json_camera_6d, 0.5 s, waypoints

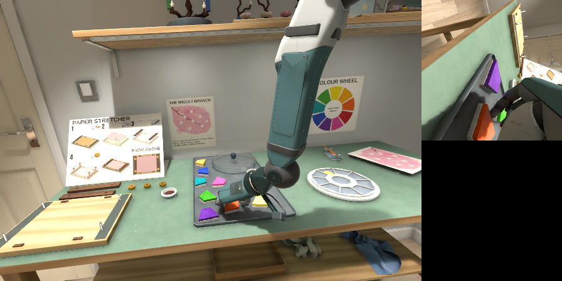R 68 202 606, 10 56 82, -99 3 10, 35, tips 15 12 124, 15 81 125, 6 44 75. Base. Camera 406, -6 -95 -31
{"arm": {"position": [0.068, 0.202, 0.606], "rotation": [-0.030, 0.828, -0.560, -0.995, 0.030, 0.097], "gripper": 0.035, "thumb": [0.015, 0.012, 0.124], "index": [0.015, 0.081, 0.125], "middle": [0.006, 0.044, 0.075]}, "base": [0.000, 0.000, 0.000]}

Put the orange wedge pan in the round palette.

{"arm": {"position": [0.068, 0.202, 0.605], "rotation": [-0.029, 0.828, -0.561, -0.995, 0.031, 0.098], "gripper": 0.023, "thumb": [0.015, 0.020, 0.124], "index": [0.015, 0.072, 0.125], "middle": [0.006, 0.044, 0.075]}, "base": [0.000, 0.000, 0.000]}
